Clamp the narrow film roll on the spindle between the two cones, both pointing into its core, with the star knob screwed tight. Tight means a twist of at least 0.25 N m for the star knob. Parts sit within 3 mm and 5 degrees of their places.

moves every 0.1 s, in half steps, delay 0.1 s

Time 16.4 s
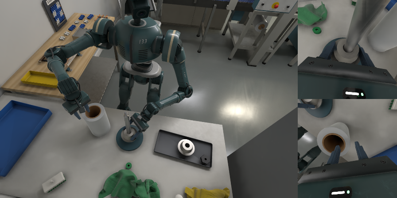C552 R421678358500600500438500422046e380635421 L474719350433557451441500581080e569701424

R501542503 L506488506
R499546502 L519470515
R502546501 L532452525
R502538501 L533450527
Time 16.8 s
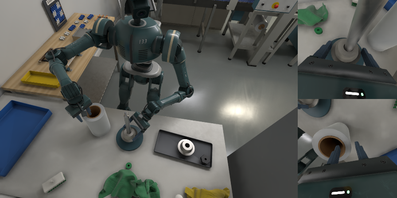C552 R421686359500600500438500422046e380638421 L476716351434557451441500581091e571700424

R500528500 L529458523
R498518499 L516476513
R500510500 L505492503
R500504500 L500498500
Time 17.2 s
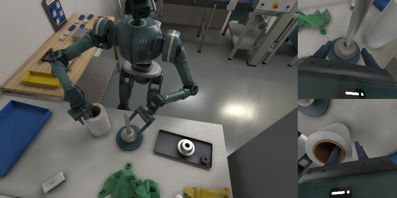C552 R421692359500600500438500422046e380641422 L482707356434557451441500581091e577698425

hold
hold
hold
R500500500500500500460 L510502499501496498500
R500500500500500500460 L523502495502492496500
